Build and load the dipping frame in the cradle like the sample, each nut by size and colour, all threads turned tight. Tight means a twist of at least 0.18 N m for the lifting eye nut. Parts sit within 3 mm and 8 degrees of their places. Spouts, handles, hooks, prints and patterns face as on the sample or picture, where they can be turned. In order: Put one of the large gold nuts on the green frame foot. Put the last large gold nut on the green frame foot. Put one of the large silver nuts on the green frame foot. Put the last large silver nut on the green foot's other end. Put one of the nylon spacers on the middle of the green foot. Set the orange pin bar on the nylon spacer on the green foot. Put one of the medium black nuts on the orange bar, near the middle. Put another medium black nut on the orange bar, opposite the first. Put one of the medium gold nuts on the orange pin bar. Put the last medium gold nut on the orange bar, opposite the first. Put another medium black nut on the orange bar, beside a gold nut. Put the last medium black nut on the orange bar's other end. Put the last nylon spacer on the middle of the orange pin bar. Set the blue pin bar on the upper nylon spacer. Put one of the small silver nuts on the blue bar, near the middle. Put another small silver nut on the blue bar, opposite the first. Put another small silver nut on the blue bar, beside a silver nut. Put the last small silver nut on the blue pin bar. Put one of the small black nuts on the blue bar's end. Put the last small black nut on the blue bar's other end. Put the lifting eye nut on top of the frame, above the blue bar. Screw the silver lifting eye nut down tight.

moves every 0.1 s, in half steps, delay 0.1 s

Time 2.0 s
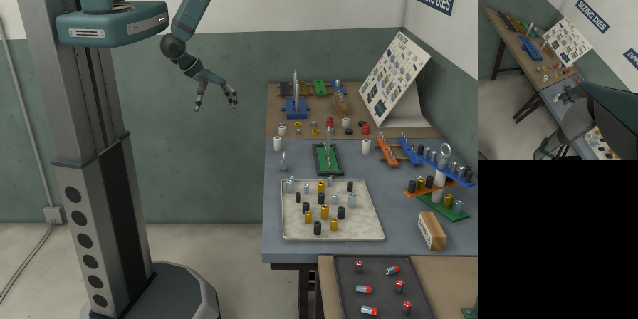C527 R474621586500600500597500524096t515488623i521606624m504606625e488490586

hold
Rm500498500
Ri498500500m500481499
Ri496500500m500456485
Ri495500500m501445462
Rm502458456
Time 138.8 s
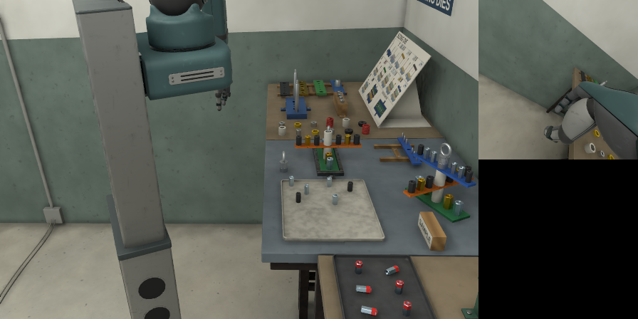C527 R469631619490599502519500598021t515522624i515572626m506544574e469493568

B500500590
B500500591
B500500590
B500500589
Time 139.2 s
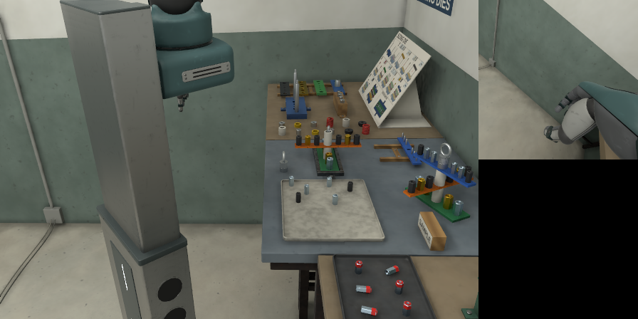C527 R433631618489599499493500600021t516522624i515572626m506544574e446493569

B500500587
B500500585
B500500581
B500500578
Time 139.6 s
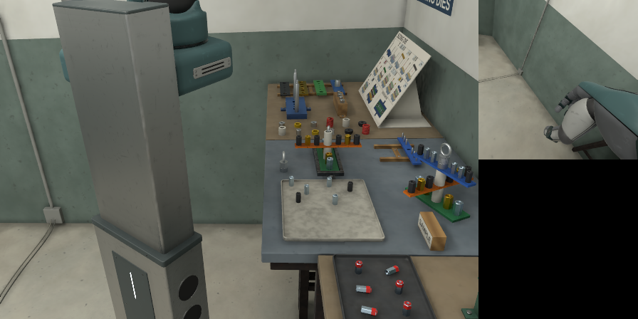C527 R401631609490599497469500595021t516522624i515572626m506544574e425493564

B500500575
B500500572
B500500567
B500500562
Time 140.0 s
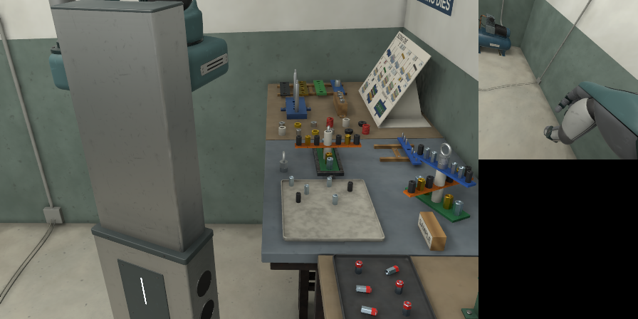C527 R375631595491599495450500586021t516522624i515572626m506544574e409493557

B500500557
B500500553
B500500547
R501500502 B500500541
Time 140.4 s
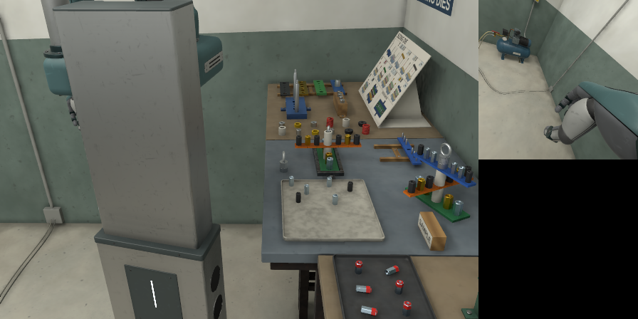C527 R358631580492599493437500577021t516522624i515572626m506544574e398493549

B500500534
B500500529
B500500523
B500500516
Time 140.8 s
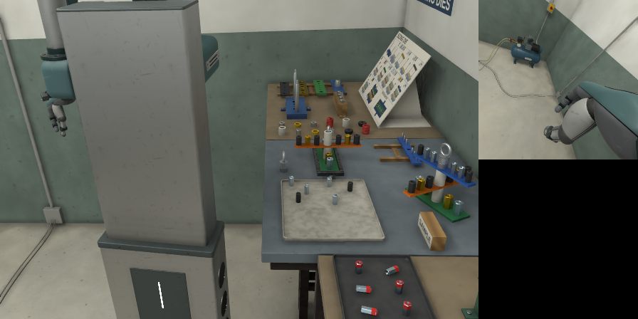C527 R349631571493599492429500571021t516522624i515572626m506544574e392494544

R503498501 B500500509
B502500505
B512500508
B528500516
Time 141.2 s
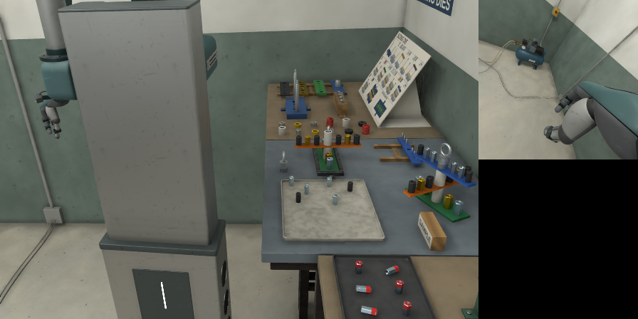C527 R347631569493599492428500569021t515522624i515572626m506544574e391493544

B543501524
R500504506 B550501529
R499502503 B548501527
B538501522
